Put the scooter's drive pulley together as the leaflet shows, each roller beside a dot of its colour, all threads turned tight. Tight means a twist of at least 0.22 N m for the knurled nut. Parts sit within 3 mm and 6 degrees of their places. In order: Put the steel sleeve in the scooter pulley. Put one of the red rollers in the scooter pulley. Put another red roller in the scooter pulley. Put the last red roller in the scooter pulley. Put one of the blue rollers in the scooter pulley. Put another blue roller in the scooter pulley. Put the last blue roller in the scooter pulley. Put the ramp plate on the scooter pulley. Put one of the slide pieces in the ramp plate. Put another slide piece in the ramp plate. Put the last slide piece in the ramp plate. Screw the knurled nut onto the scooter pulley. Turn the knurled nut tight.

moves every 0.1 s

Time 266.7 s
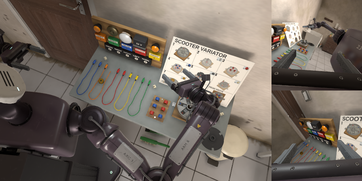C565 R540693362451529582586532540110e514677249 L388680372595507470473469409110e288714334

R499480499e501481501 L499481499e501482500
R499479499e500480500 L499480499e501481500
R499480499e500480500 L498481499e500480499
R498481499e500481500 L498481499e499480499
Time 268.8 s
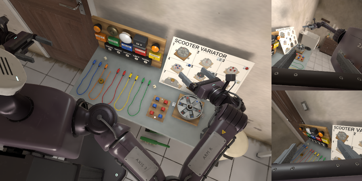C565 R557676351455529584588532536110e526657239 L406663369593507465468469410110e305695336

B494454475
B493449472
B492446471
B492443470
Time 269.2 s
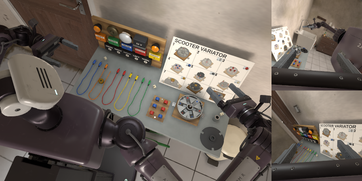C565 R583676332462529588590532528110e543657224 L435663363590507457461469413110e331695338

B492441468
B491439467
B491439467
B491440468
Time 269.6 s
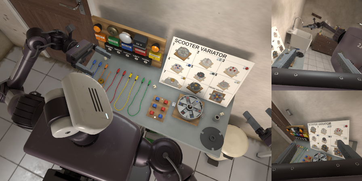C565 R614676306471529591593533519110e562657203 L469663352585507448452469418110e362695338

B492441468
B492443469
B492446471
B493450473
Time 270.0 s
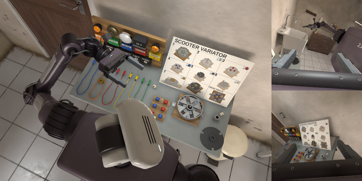C565 R639676279480529594594533510110e578657181 L500663338580507440445469423110e392695335

B494454475
B495459478
B495465481
B496472484
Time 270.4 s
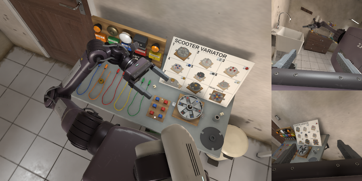C565 R657676258487529595594533503110e588657164 L521663327575507435440469427110e413695330

B497478488
B498484492
B499491496
hold
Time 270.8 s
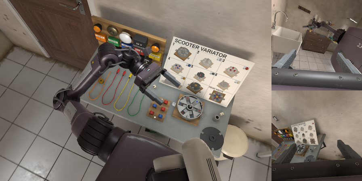C565 R663676249489529595595533501110e592658157 L530663322574507433438469428110e422695328

hold
hold
hold
hold
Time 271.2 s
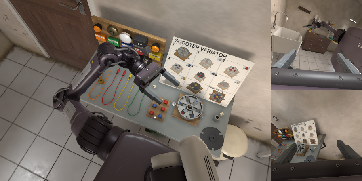C565 R662676250489529595595532501110e592657158 L529663322574507433438469428110e422695328

hold
hold
hold
hold
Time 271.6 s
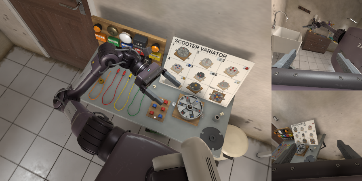C565 R663676249489529595595533501110e592657158 L529663322574507433438469428110e422695329

R493506507499498498460
R488514515497495496460
R482522524496493495460
R478528531495492494500
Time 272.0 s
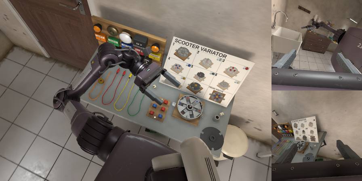C565 R658682256484533593596528506099e594657158 L529663322574507433438469428110e422695329

R476531533495491493460
R475531533495491493462e517500508
R475530532495492493500e517501509
R476530532495492493500e521499511
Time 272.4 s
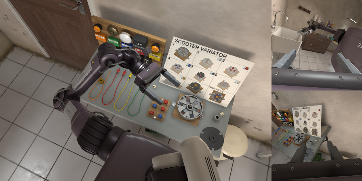C565 R648696271476542587597519517049e601656162 L529663322574507433438469428110e422695329

R476531532495492494500e524498514
R477530532495492494500e525498518
R477530532495493494500e525498520
R477529532496493494500e527498522
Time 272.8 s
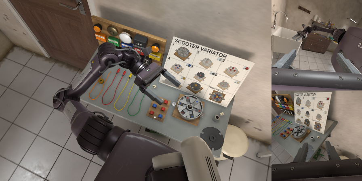C565 R639708284471550581596512527046e612655169 L529663322574507433438469428110e422694328

R476530531496493494500e527499525
R477529532496494494500e527500529
R477530532496494495500e528501533
R477530532496494495500
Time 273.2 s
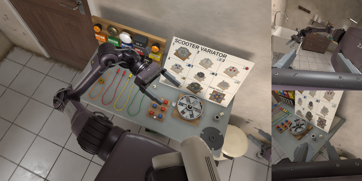C565 R628724300467559574593506537046e624655182 L529663322574507433438469428110e422695328

R477530531496495496500
R477529532497495496500
R477530531497495496500
R477530531498496496500e517504547
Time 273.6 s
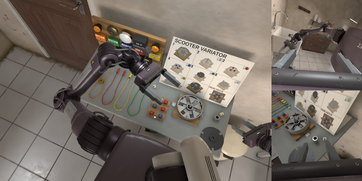C565 R618738315464565567589503545046e634657201 L529663322574507433438469428110e422695328

R477530532498496496500e513508550
R479528531498497497500e509511549
R481524524499498498500
R487515517
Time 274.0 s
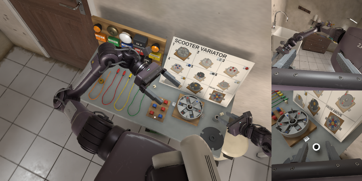C565 R609750329464568564587500549046e638661220 L529663322574507433438469428110e422695328

R493508508
R497501501500500500500
hold
R500499499
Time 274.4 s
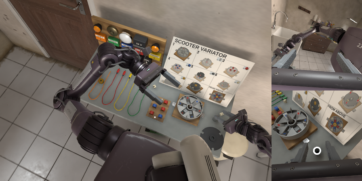C565 R607753331464568564587500550046e638662223 L529663322574507433438469428110e422695328

R500501500
R499509499
R498517499
R498517499
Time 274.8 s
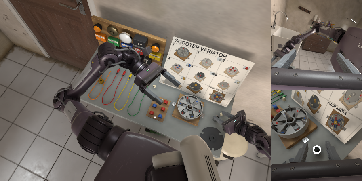C565 R607757331464568564587500550046e638664225 L529663322574507433438469428110e422695328

R499514499
R499510498
R500506498
hold
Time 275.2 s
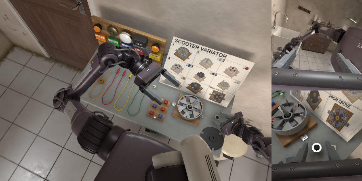C565 R607762331464568564587500550046e637666227 L529663322574507433438469428110e422695328

hold
R499499499500500500471
hold
hold
hold
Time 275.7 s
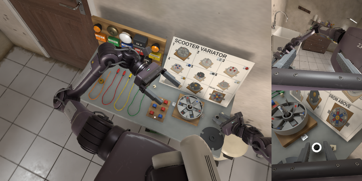C565 R607762331464568564587500550028e637666227 L529663322574507433438469428110e422695328

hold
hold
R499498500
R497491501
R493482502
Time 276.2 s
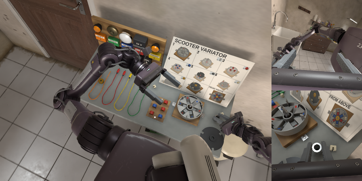C565 R607760331464568564587500550025e637666227 L529663322574507433438469428110e422695328

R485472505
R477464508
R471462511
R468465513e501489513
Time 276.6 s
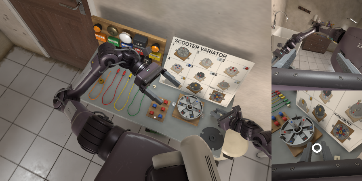C565 R598746334464568564587500549017e638662225 L529663322574507433438469428110e422695328

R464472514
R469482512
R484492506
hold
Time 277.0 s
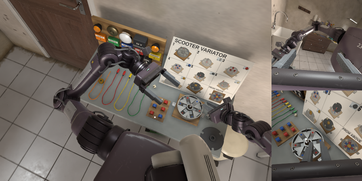C565 R586738340464568564587500549017e638659231 L529663322574507433438469428110e422695328

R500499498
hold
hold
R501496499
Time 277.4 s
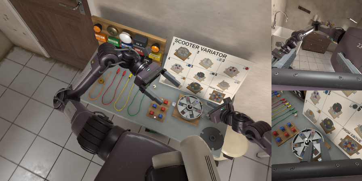C565 R586738339464568564587500549017e638659231 L529663322574507433438469428110e422695328

R504496497
R510507494
R516520490500500500529
R520530489
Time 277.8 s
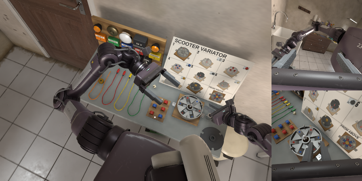C565 R589740338464568564587500550017e638660229 L529663322574507433438469428110e422695328

R521534489
R517530491
R511522493
R505511496
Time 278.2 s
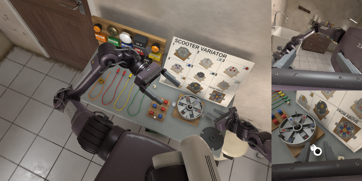C565 R597753334464568564587500550034e638664228 L529663322574507433438469428110e422695328

hold
hold
R499499499
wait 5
R499498499
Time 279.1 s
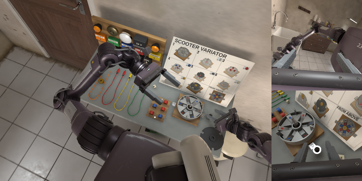C565 R598755333464568564587500549046e637665228 L529663322574507433438469428110e422695328

hold
hold
hold
R499504499
R499509499
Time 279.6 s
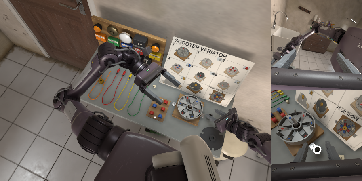C565 R598756333464568564587500549046e637665228 L529663322574507433438469428110e422695328

R499512499
R499513499
R500510499
R500505499
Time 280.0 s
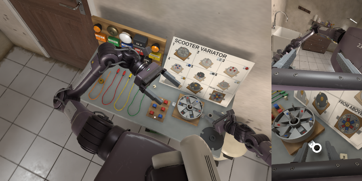C565 R598761333464568564587500549046e637667230 L529663322574507433438469428110e422695328

R499502499
hold
hold
R500499499500500500471
hold
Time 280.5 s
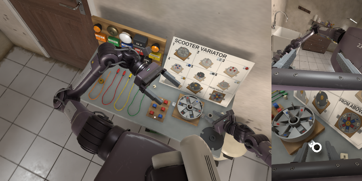C565 R598762333464568564587500550046e637668230 L529663322574507433438469428110e422695328

hold
hold
hold
hold
R499498499
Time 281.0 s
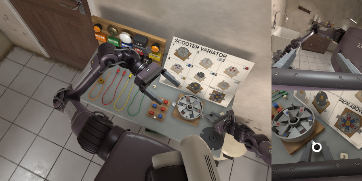C565 R598762333464568564587500550025e637668230 L529663322574507433438469428110e422695328

R499492499
R498483500
R493472502e502487498
R489464504
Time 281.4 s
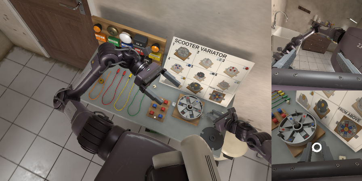C565 R596753334464568564587500549025e637664228 L529663322574507433438469428110e422695328

R484462506
R479465508
R472471512
R466478515
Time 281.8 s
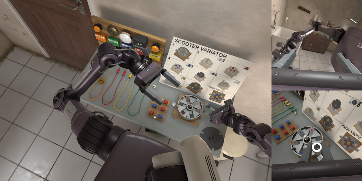C565 R588740338464568564587500549025e638660230 L529663322574507433438469428110e422695328

R462487515
R463494515e496502531
R472501511e495501528
R482504507e495504520
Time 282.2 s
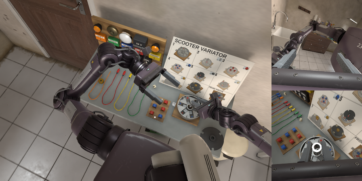C565 R572738345464568563587500550025e637661242 L529663322574507433438469428110e422695328

R492503502
hold
hold
hold
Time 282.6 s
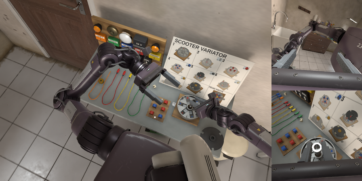C565 R571738345464568564587500549025e636662243 L529663322574507433438469428110e422695328

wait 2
R500503499
R500506498
R500507498
R500507499
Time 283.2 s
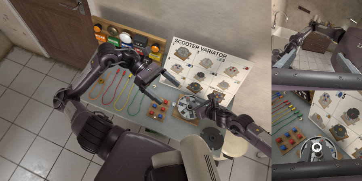C565 R571741345464568564587500549025e636663244 L529663322574507433438469428110e422695328

R500508499
R500507499
R499507499
R500506499
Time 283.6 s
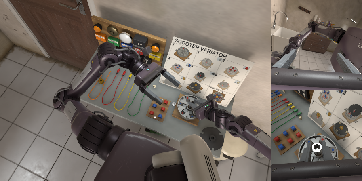C565 R571744345464568564587500549025e635665245 L529663322574507433438469428110e422695328

R500503498
hold
hold
R500499499
R500500499
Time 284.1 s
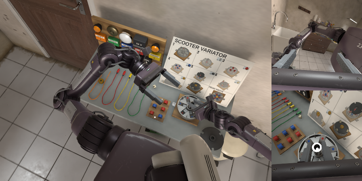C565 R571746345464568564587500549025e635665245 L529663322574507433438469428110e422695328

R500505499
R499511499
R499515499
R500516498
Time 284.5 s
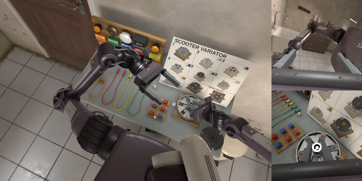C565 R571751345464568563587500550025e635667246 L529663322574507433438469428110e422695328

R500515498
R500514499
R500510499
R500506499500500500511
